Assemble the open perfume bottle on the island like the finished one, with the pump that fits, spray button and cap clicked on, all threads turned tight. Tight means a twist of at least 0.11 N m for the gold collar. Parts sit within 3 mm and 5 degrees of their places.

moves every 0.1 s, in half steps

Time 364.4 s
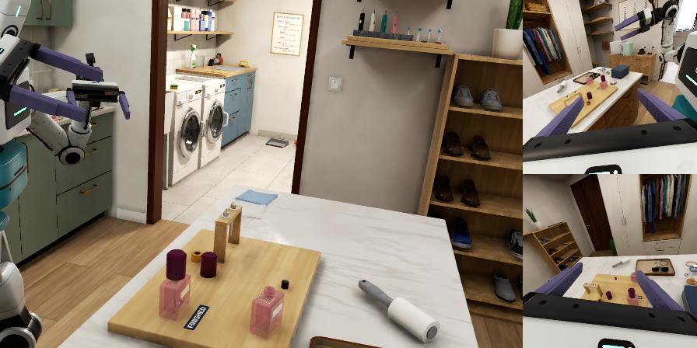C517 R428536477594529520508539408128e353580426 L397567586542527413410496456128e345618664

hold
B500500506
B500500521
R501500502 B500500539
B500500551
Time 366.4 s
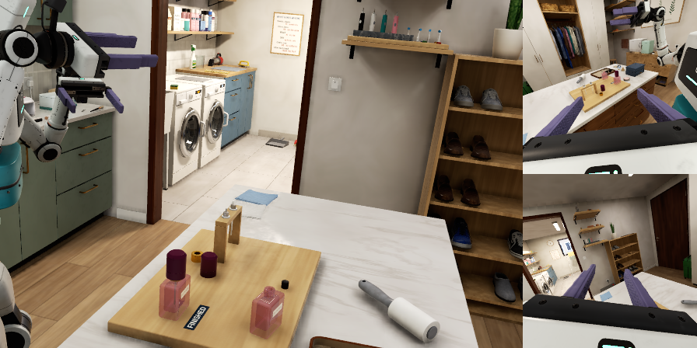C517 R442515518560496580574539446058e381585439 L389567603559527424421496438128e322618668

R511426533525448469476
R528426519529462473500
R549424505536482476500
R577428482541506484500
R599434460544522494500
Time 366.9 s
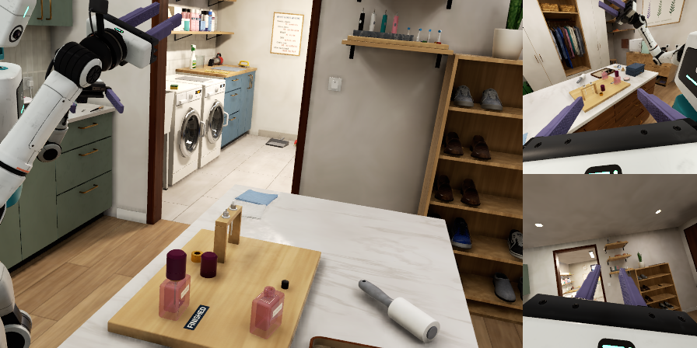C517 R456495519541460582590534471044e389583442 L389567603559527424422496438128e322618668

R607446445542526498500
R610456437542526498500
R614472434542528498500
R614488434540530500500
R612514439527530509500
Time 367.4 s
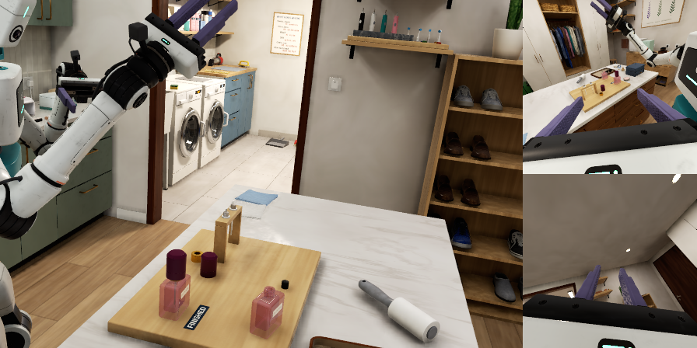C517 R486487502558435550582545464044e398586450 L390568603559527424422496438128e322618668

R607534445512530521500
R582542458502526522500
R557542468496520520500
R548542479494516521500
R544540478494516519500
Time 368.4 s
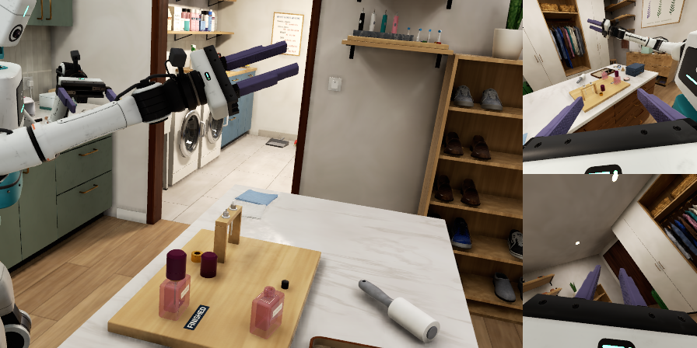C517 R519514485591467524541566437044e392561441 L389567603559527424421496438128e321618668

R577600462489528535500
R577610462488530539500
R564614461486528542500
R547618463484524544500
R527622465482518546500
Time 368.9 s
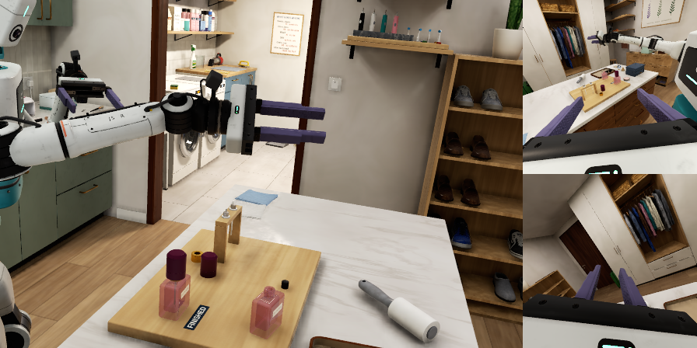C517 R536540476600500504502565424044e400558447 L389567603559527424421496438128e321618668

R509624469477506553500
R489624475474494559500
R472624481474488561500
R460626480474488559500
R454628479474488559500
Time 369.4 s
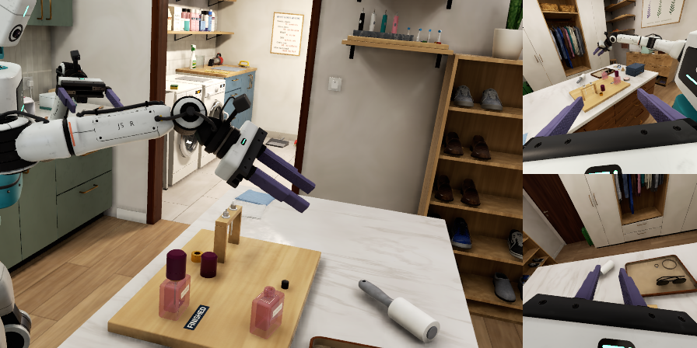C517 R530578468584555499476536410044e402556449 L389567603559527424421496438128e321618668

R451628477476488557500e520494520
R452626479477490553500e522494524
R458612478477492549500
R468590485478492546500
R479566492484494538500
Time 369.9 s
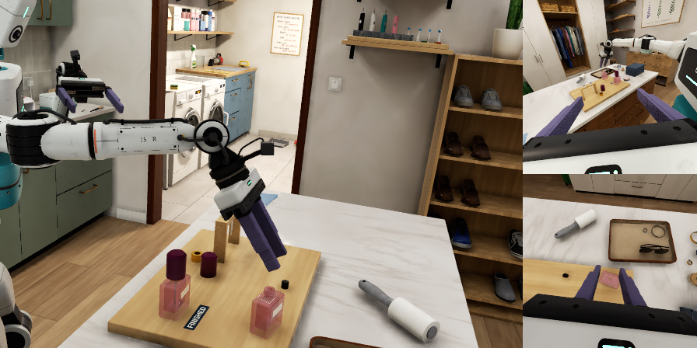C517 R520607463551586491475504403044e410555457 L390567603559527424421496438128e322618668

R490542497490496521500
R496524498
hold
R500502498
hold
hold
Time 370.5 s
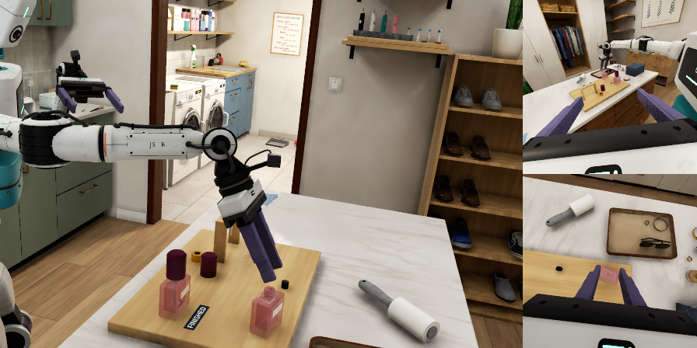C517 R519612462546588489476500403044e413556461 L389567603559527424421496438128e322618668

R500510500
R500522500
R500536500
R500542500
R500534500
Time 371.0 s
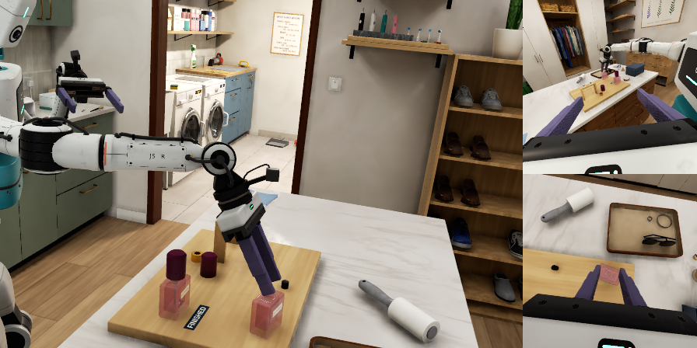C517 R519620462546588488476500403044e413559461 L389567603559527424421496438128e322618668

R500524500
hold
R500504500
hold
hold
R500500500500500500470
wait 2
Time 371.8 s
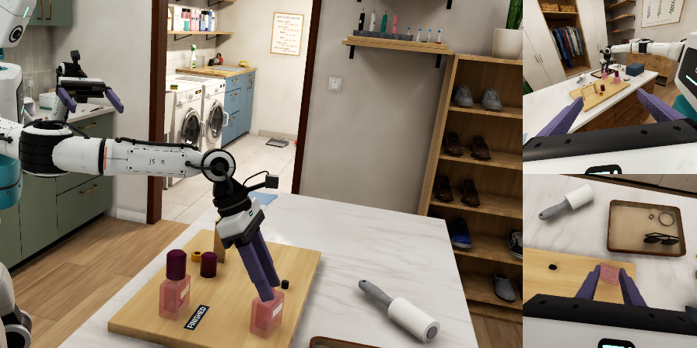C517 R519622462546588489476500403044e413560461 L389567603559527424421496438128e322618668

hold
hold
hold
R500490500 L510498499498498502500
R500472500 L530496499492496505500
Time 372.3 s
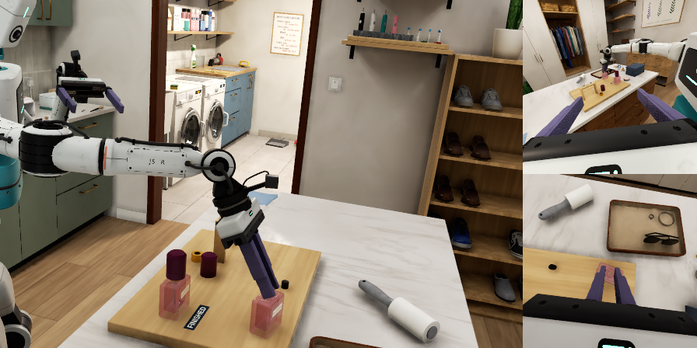C517 R519622462546588488476500403020e413560461 L390567602559527424422495438128e322617668

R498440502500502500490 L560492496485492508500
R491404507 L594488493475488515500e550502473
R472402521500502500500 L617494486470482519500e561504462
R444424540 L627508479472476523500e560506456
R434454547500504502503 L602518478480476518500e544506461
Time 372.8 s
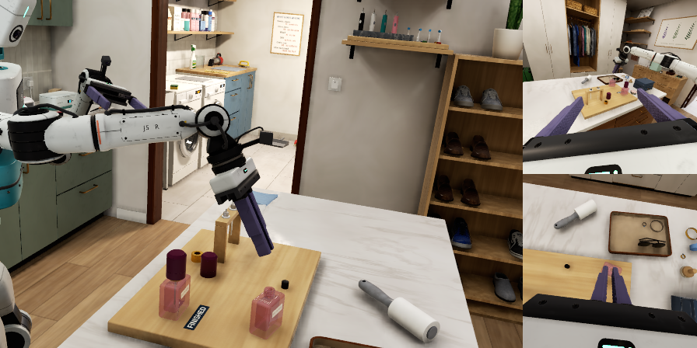C517 R514602466546588488475500403010e409553457 L412566600564520426431474433128e335618661

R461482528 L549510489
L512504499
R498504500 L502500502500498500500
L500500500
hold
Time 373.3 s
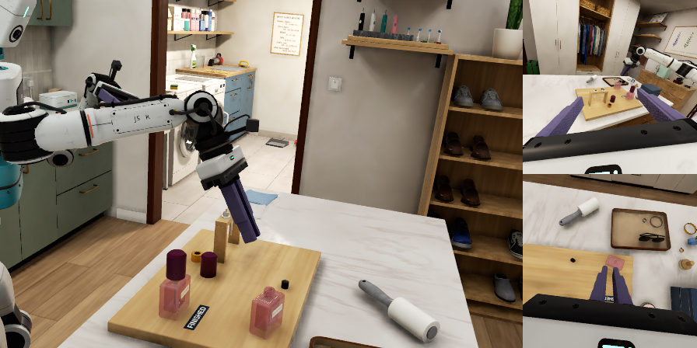C517 R507598470545588487473500404013e407552454 L422568598569520430438465429128e338618658

hold
R502502500500500500531
R511510491
R524522481
R541544470500498500500
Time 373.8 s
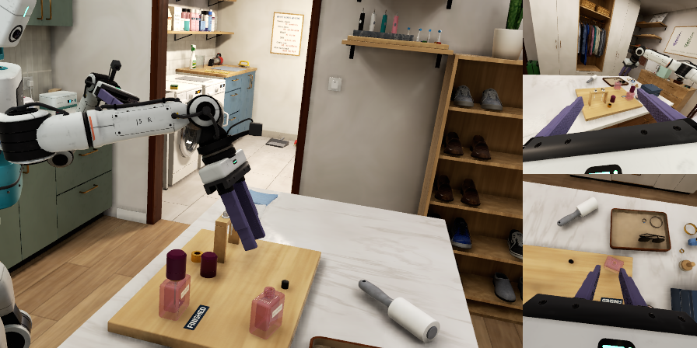C517 R510600468545588487473500404044e408553455 L422568598569519430438465429128e338618658

R550558461500496500500
R541552468
R526538481500498498500
R511518493500498498500
hold
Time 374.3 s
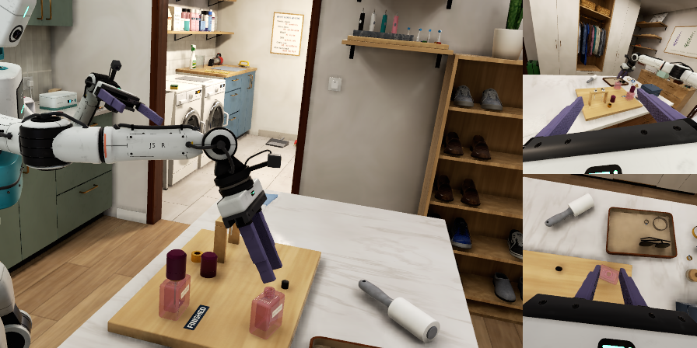C517 R518612462545589489475500403044e413557461 L422568598569520430438465429128e338618658

R500500498
hold
R500502500
R500510500
R500522498
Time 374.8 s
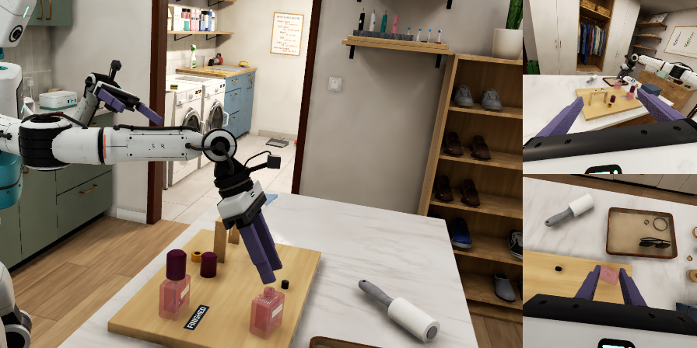C517 R519613462545588489476500403044e413557461 L422568598569519430438465429128e338618658

R500534498
R502542500
R500536500
R500524500
R500510500
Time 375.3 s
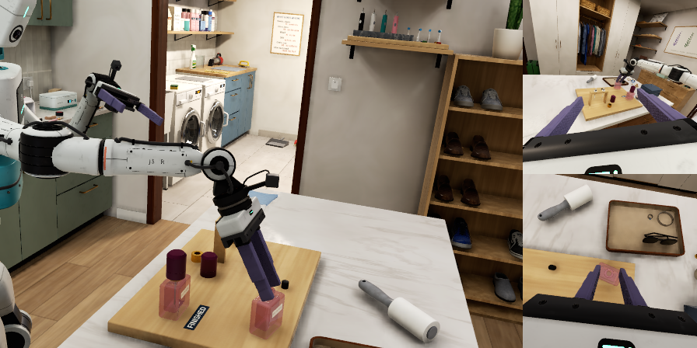C517 R519622461545588489475500403044e413560461 L422568598569520430438465429128e338618658

hold
hold
hold
R500500500498500500469
hold
R500500500500500500500
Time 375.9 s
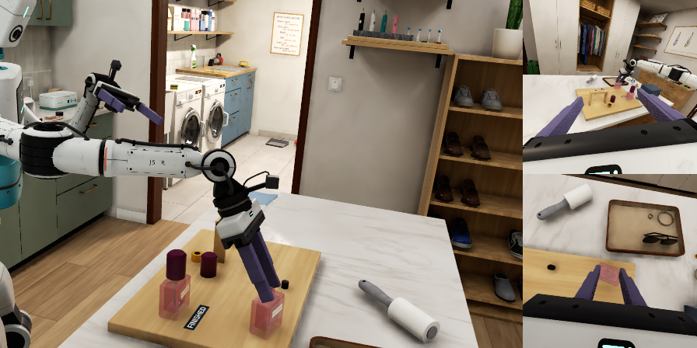C517 R519622462545588488476499403044e413560461 L422568598569519430438465429128e338618658

hold
hold
hold
hold
hold
R500490500
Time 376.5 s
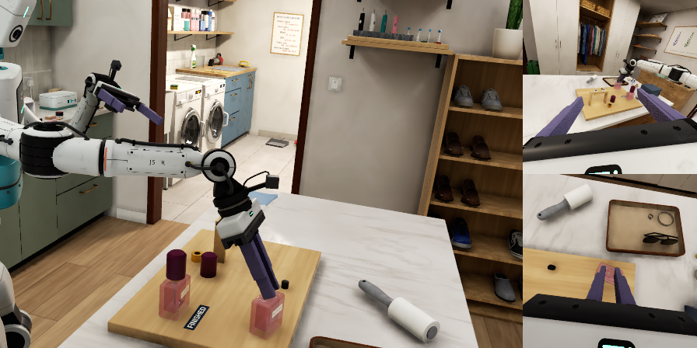C517 R519622462545588488476500403020e413560461 L422568598569519430438465429128e338618658

R500472500500500500490
R498440504
R491404509e496460496
R470396523500502498500
R442414542
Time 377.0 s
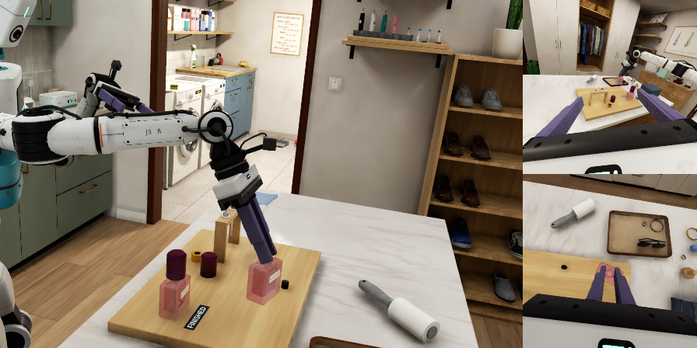C517 R516605464545588488475499403020e411554459 L422568598569520430438465429128e338618658

R419450558500502500500
R406482570
R401504576502502502500
R401512580
R406514586500502502500
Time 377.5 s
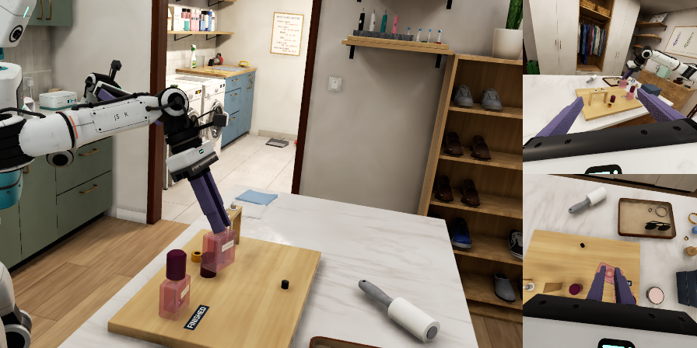C517 R489600484546588487473500404020e401554448 L422568598569520430438465429128e338618658

R413514593e498498498
R426514602e513490513
R441514610502502502500e536486537
R458516619e552482557
R474516623500502500500
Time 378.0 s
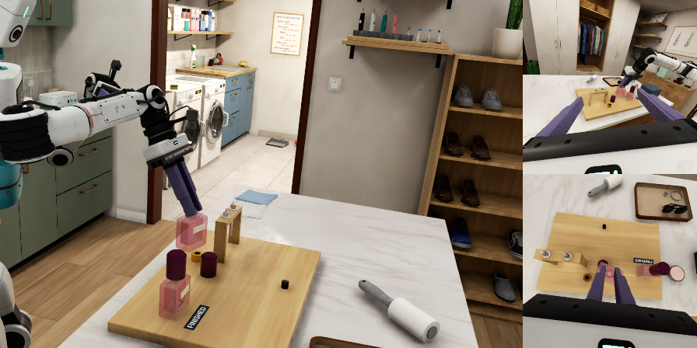C517 R474603510545588486471500404020e407552454 L422568598569520430438465429128e338618658

R490514626
R504512624
R514510623502502500500
R520512623
R522518620e535496613
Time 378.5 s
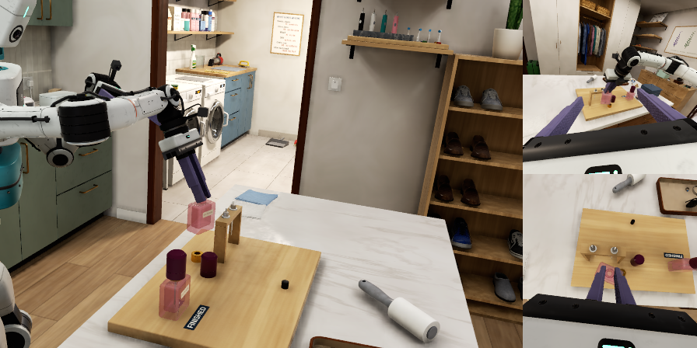C517 R476608547544588485469499405020e422550482 L422568598569520430438465429128e338618658

R523532614500500498500
R519546593
R512558557
R506552523502500500500
R502534504
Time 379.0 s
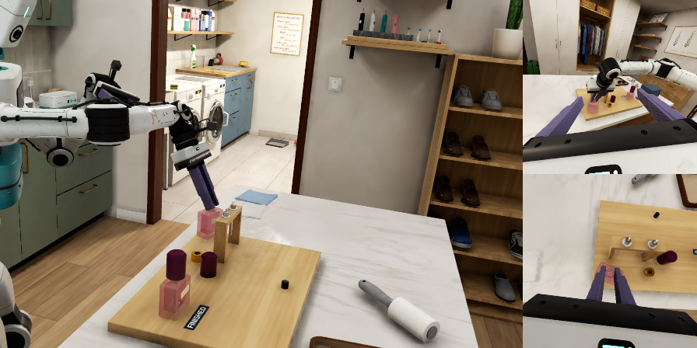C517 R479621564544588485469500405020e427555502 L422568598569520430438465429128e338618658

R500514500
R500504498
hold
hold
R500502498500500500516 L517504490498498502460
R500500498 L536512478496496504460
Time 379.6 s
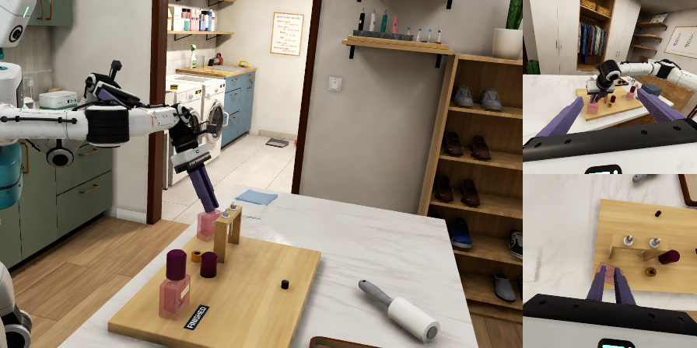C517 R479622564545588485469500405020e427556502 L424568597569520431439465429128e339618658

R500486498 L562526460497490506460
R504464498500494500500 L581544450501486508500
R517434490500474502500 L577570448512484501500
R534416477500454504500 L562596458523486494479
R552414459501446506500e488466437 L538614482527490487500
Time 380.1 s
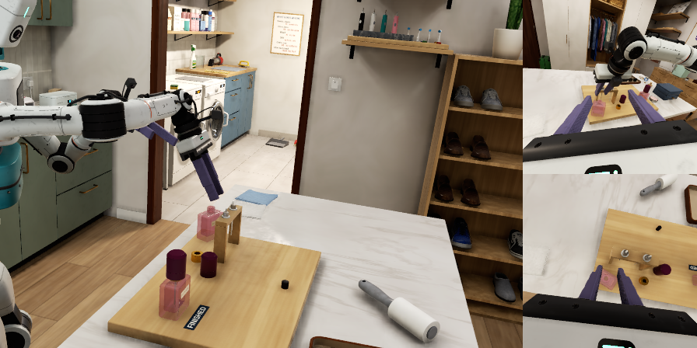C517 R483609561545589493487499401036e426551495 L442584585576526440448469421086e344621648

R561430450501448506500 L524620502527496485500
R552462461500452504500 L545604489523500488500
R536496474500456502500 L577580462519502490500
R519518486500472502500 L595556442517504490500
R506522495 L598542436515504492500
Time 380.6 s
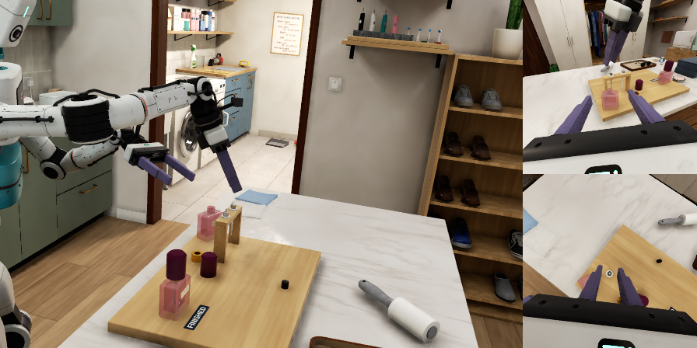C517 R494602552540591511527500404036e423550484 L458609578579528445445492417086e343624641

R498514502 L587532441512502495500
L571524451510500495500
L551516467506500495500
L530508481
L513502493500500500500
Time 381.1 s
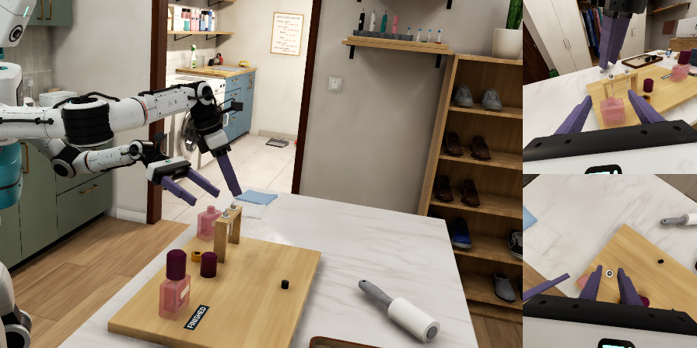C517 R494603552540591511527500404036e423551484 L475615567579529446444500417086e356618632

hold
hold
L500500500
R500502500 L500502498
R502510498 L506512495
R502522498 L511526493
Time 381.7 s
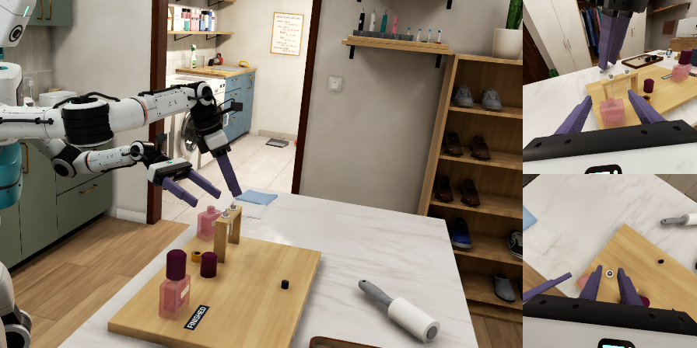C517 R494604552541591511527500404036e423551484 L475615566579529446444500417086e356618631

R502534498 L517544488
R502542498 L521558486
R502534498 L521556484
R502522498 L519546486
R500510498 L515532490
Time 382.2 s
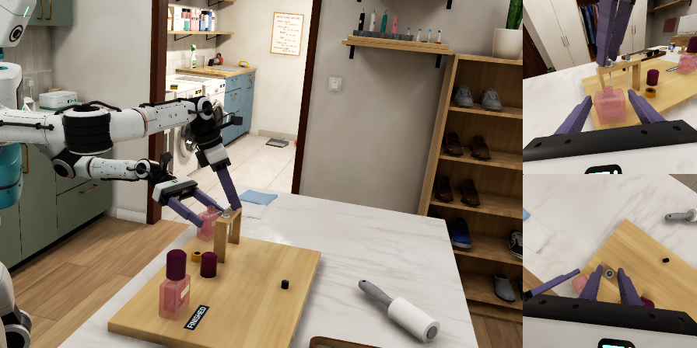C517 R495613552540591511527500404036e424555483 L481629562579529446444500417086e358617627

L511520493
L508508495
L502502498
L500500500
hold
R500500500500500500473 L500500500500500500466
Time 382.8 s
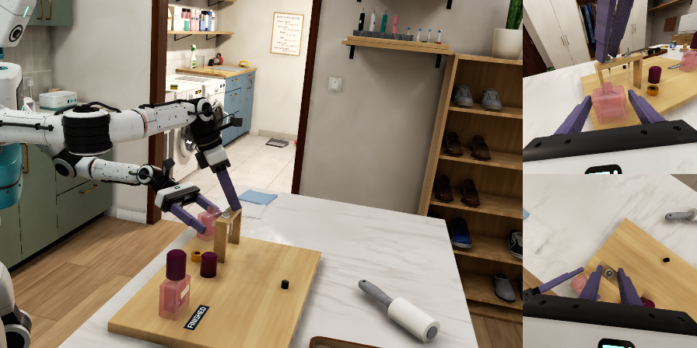C517 R495613552540591511527500404036e424555483 L483632561579529446444500417086e359615626

hold
hold
hold
hold
hold
R500498500
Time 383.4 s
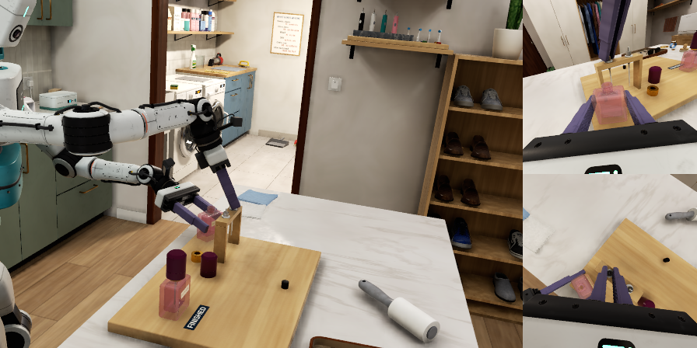C517 R495613552540591511527500404013e424555483 L483632561579529446444500417066e359615626

R500486500500500500496
R500468502500500500504
R500444502e499472506
R500428500e497464506
R500420500500498500500e497464508
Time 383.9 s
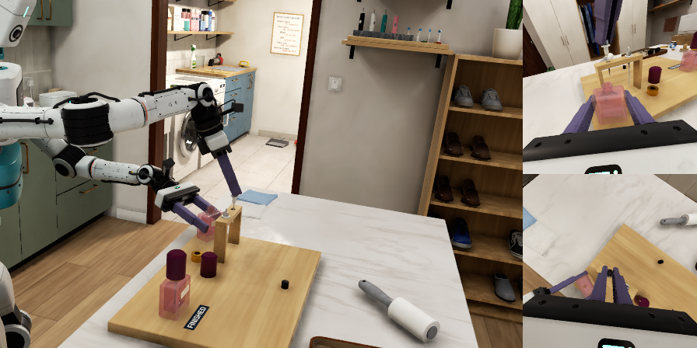C517 R495602552541591511527500404013e423550484 L483632561579529446444500417066e359616626

R494418503e497466510
R473422513500492500500e494466505
R450434521500488500500
R427476529498488500500
R413520535498490500500
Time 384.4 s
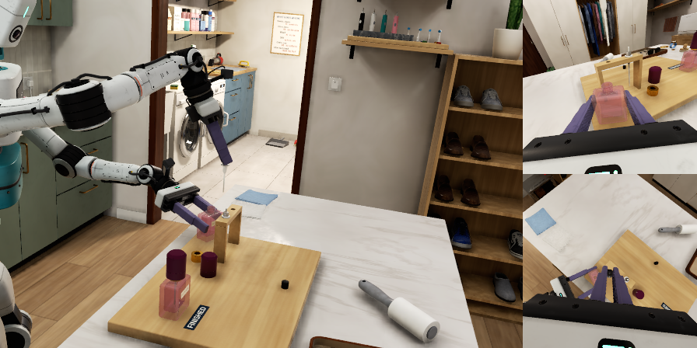C517 R485585556540591514534500406013e422543483 L483632561579529446444500417066e359616626

R425546532500492500500
R446552523500492502500
R469544513
R488530505500496502500
hold
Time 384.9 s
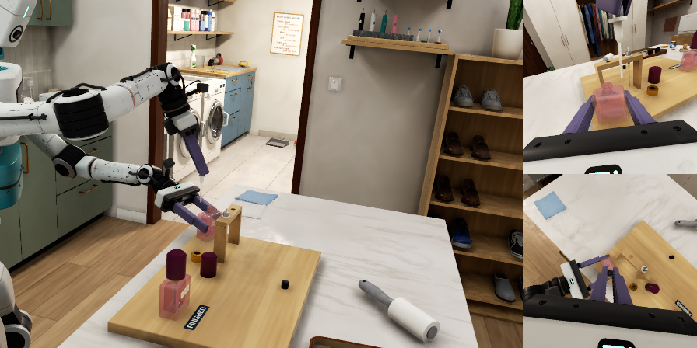C517 R472596561539591516540499408013e422547480 L483632561579529446444500417066e359616626

hold
R500500500
hold
R504500502
R517502506
R527504513
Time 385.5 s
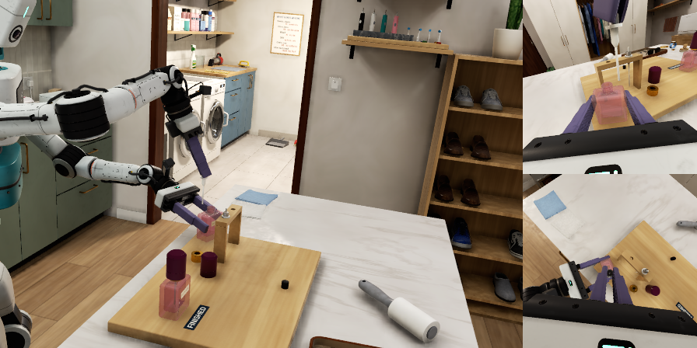C517 R474597562538591516540500408013e422547481 L483632561579529446444500417066e359616626

R530504515
R525506514
R515516509e503500510
R506526503
R502538502502500498500
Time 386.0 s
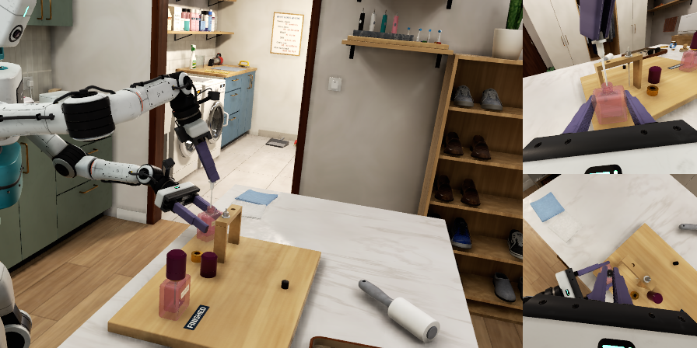C517 R479601565539591516540499408013e423548485 L483632561579529446444500417066e359616626

R500552500
R500558498
R500556500
R500544500
R500532500
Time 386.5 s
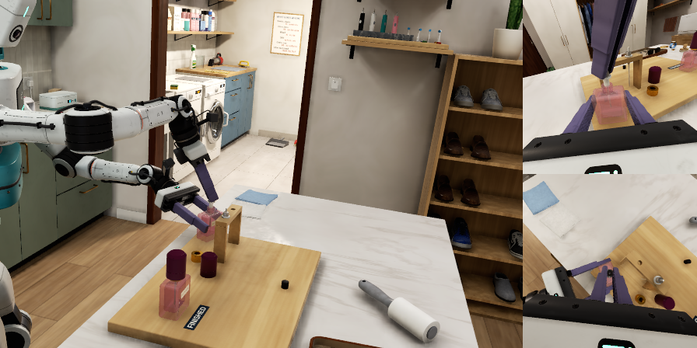C517 R479615565539590517540500408013e424555484 L483632561579529446444500417066e359616626

R500522500
R500518500
hold
hold
hold
R500502500500500502533
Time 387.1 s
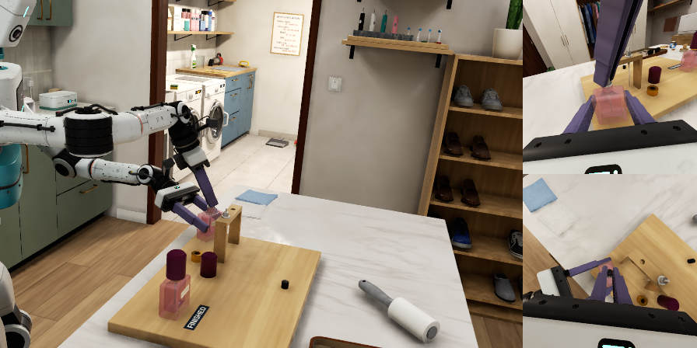C517 R479618565539590517540500408013e424556484 L483632561579529446444500417066e359616626

hold
hold
hold
hold
hold
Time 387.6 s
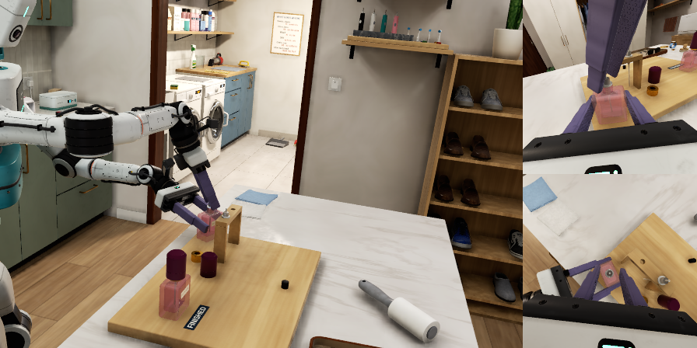C517 R479618565538591517540500408046e424556484 L483632561579529446444500417066e359616626

R500488500
R500470500
R499450486500504500500e495472492
R496436460500508500500
R493458430500510500500
